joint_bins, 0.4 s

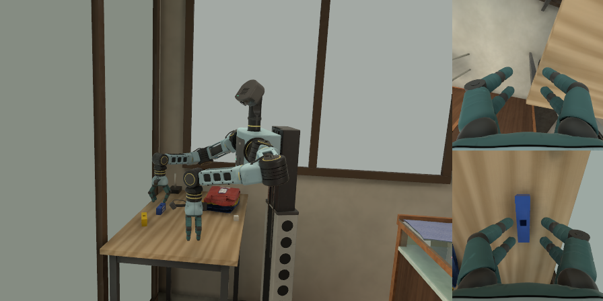R joints 49 42 -54 92 60 -95 52, 501 -234 871, 0 0 -100, 97 -23 1, 42, tips 18 -30 131, 19 29 131, -19 29 131, -19 -29 131. L joints 104 90 -117 125 -98 78 -54, 358 357 917, 1 0 -100, 0 -100 0, 45, tips 18 30 131, 19 -31 131, -19 -31 131, -19 31 131. Torso joints 720. Base. Camera 448 1626 1450, -16 -97 -16, -99 15 4

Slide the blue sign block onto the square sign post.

128 129 127 129 129 128 129 96 128 128 128 128 128 128 128 128 128 128 128 128 128 128 128 128 128 128 128 102 128 128 128 128 128 128 128 128 128 128 128 128 128 128 128 128
